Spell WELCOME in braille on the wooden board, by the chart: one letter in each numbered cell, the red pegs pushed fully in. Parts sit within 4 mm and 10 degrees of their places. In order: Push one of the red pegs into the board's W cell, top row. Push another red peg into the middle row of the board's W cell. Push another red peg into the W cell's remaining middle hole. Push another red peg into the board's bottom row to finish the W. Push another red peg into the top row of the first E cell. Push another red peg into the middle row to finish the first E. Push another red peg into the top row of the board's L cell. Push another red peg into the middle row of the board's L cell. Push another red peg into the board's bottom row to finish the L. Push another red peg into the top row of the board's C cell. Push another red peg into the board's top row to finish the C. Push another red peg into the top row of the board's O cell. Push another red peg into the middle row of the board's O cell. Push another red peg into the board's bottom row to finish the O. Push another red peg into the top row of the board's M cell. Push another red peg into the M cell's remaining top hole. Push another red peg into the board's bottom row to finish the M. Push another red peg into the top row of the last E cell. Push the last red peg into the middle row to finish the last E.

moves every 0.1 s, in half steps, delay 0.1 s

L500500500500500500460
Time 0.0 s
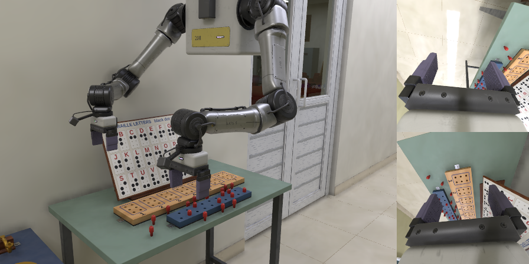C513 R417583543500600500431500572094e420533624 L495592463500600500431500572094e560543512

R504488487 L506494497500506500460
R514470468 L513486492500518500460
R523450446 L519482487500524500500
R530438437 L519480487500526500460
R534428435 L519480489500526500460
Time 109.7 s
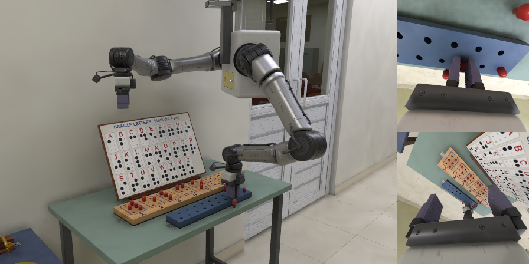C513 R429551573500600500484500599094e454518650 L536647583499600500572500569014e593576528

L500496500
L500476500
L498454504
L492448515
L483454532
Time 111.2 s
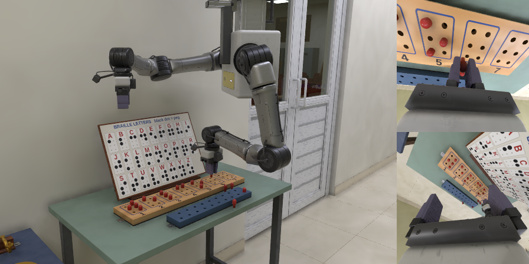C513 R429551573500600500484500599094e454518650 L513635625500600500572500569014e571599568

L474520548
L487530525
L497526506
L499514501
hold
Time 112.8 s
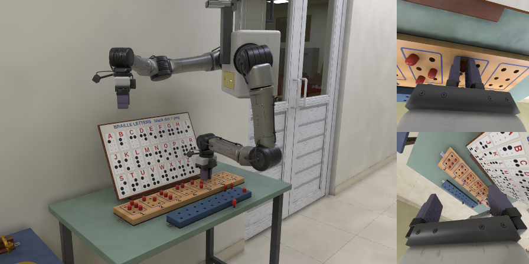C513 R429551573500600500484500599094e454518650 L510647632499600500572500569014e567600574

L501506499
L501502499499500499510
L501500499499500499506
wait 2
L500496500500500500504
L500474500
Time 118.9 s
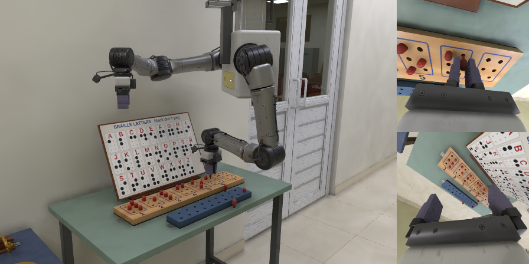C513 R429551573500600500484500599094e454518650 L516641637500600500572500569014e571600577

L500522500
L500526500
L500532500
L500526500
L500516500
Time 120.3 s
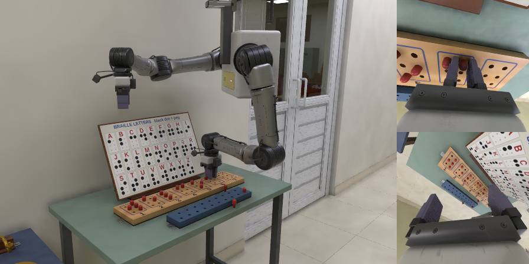C513 R429551573500600500484500599094e454518650 L516647637500600500572500569020e571600577

L500496500500500500506
L501474499
L503452494
L517454471
L532470446
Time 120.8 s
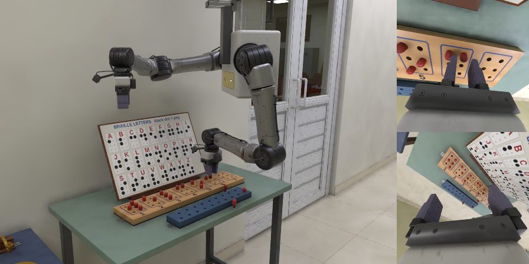C513 R429551573500600500484500599094e454518650 L516640636500600500572500569026e572600577

L543488428
L545498424
L545500424
L542500427
L537506437
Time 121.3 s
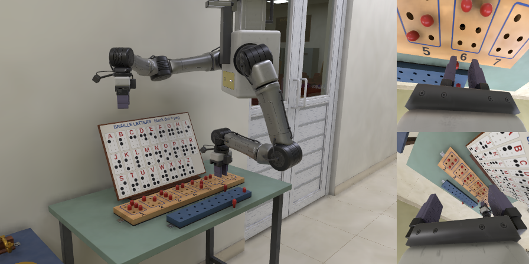C513 R429551573500600500484500599094e454518650 L527637617500600500572500569026e583595560

L528512453
L517516474
L506518489
hold
hold
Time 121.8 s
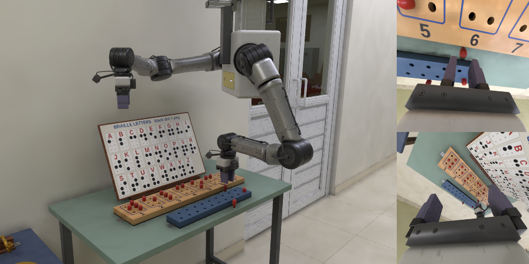C513 R429551573500600500484500599094e454518650 L533641608500600500572500569026e589589549

hold
L500524500
L500544500
L500540500
L499524501
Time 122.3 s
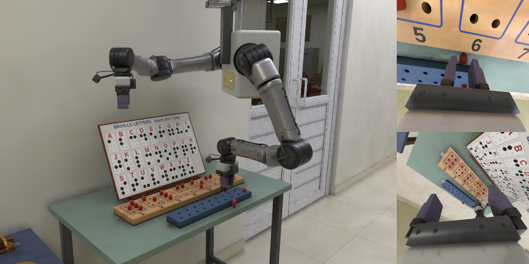C513 R429551573500600500484500599094e454518650 L533647608500600500572500569026e588590549

hold
L500502500
hold
L500500500500500500474
hold
hold
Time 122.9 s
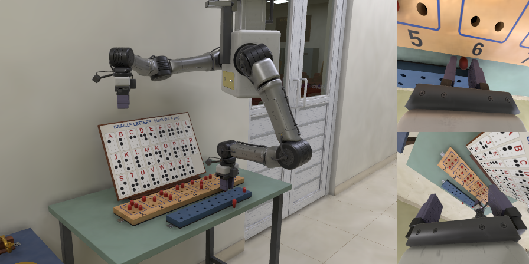C513 R429551573500600500484500599094e454518650 L532649608500600500572500569020e588590549

hold
hold
hold
L500486500e496498493
L500462500
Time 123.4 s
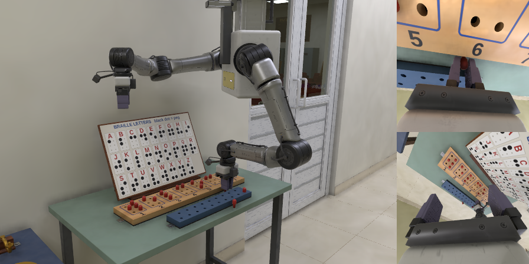C513 R429551573500600500484500599094e454518650 L532648608500600500572500569014e588590549

L499446501
L494444508
L483456520
L469474534
L460490542
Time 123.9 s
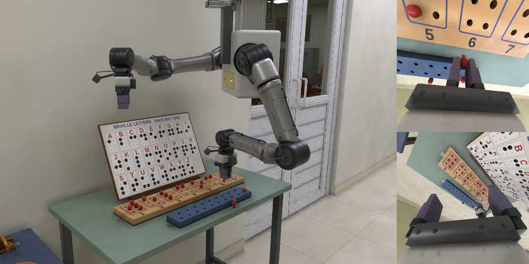C513 R429551573500600500484500599094e454518650 L529636612500600500572500569014e585592553

L458502543
L466514537
L479526524
L491528511
L499520501
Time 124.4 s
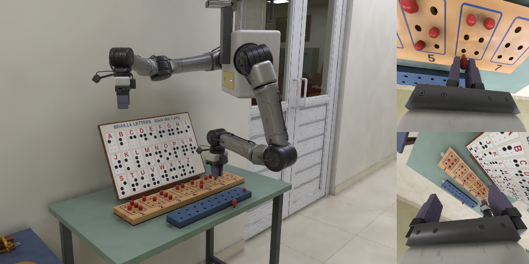C513 R429551573500600500484500599094e454518650 L521640620500600500572500569014e578596561

L500510500
hold
hold
hold
L500504500
L500508500
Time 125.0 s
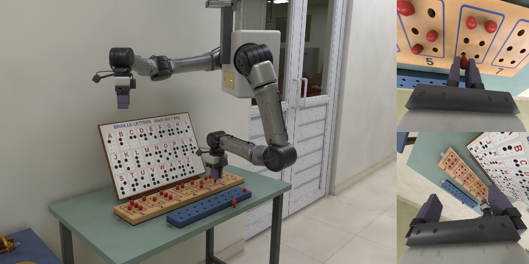C513 R429551573500600500484500599094e454518650 L521641620500600500572500569014e578596561

L500514500
L500520500
L500528500
L500532500
L500524500
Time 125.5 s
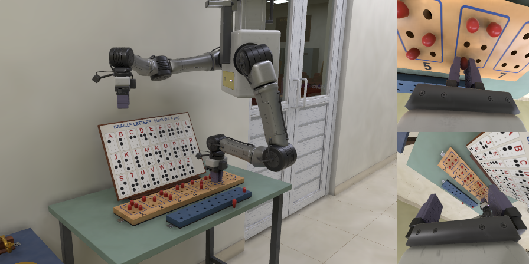C513 R429551573500600500484500599094e454518650 L521646620500600500572500569014e578596561

L500514500
hold
hold
L500506500
L500502500500500500510
L500500500500500500506
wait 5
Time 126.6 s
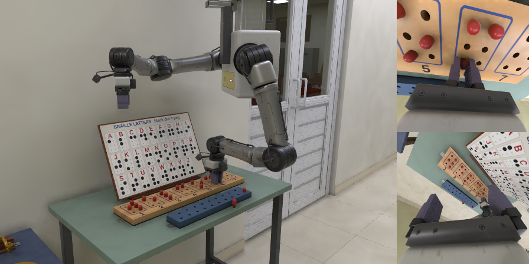C513 R429551573500600500484500599094e454518650 L521647620500600500572500569018e578596561

hold
L500496500500500500506
L501474499
L503452494
L510454469
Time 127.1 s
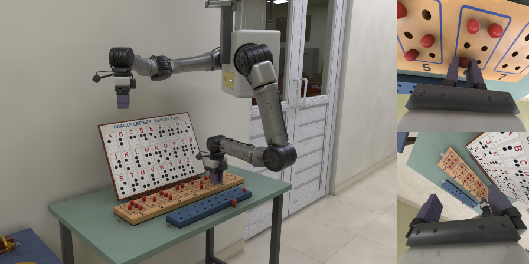C513 R429551573500600500484500599094e454518650 L521644620500600500572500569020e578596561

L518470440
L526486419
L530496414
L530502414
L528502415
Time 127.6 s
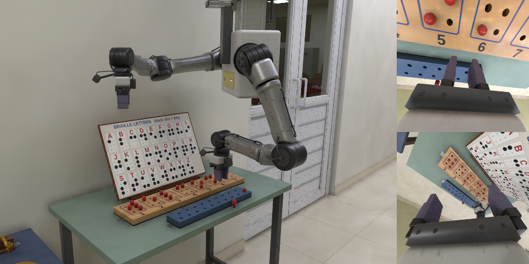C513 R429551573500600500484500599094e454518650 L527637602500600500572500569026e586588542

L528500415
L528500415
L528500415
L528502418
L523506430
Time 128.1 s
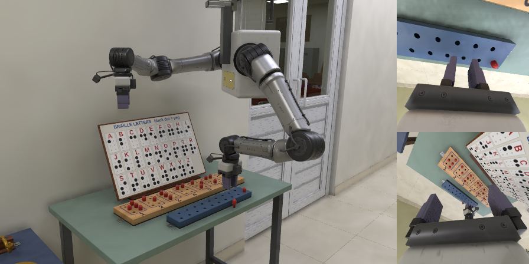C513 R429551573500600500484500599094e454518650 L535637579500600500572500569026e592571522

L518512446
L510516469
L505516487
L501512499
hold
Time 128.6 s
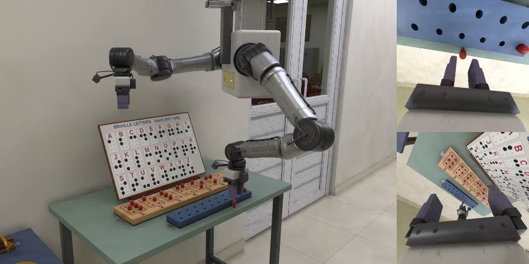C513 R429551573500600500484500599094e454518650 L538641569500600500572500569026e593565516

hold
hold
L497522500
L497542500
L499538501
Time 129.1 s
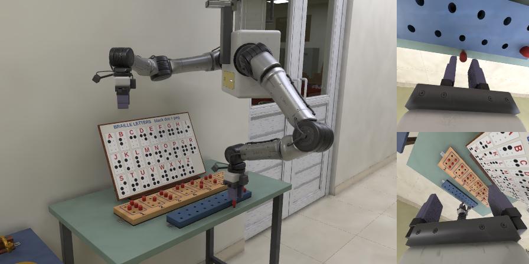C513 R429551573500600500484500599094e454518650 L538645569500600500572500569026e593567518

L501524501
hold
L500504500
hold
L500500500500500500474
hold
